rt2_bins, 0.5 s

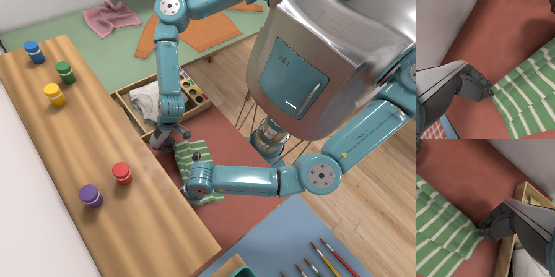R 472 -139 35, -42 12 -90, 87 -23 -44, 0, tips 13 39 124, 22 50 125, 4 52 126. L 527 67 35, -42 11 -90, -87 23 44, 0, tips 16 -40 125, 23 -51 126, 5 -49 124. Base. Camera 715 248 866, -39 -35 -85, -79 61 11

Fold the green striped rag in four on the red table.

0 129 127 129 128 128 128 255 127 119 133 129 136 132 127 134 131 130 128 128 128 128 128 255 127 135 132 129 122 131 127 124 129 128 128 128
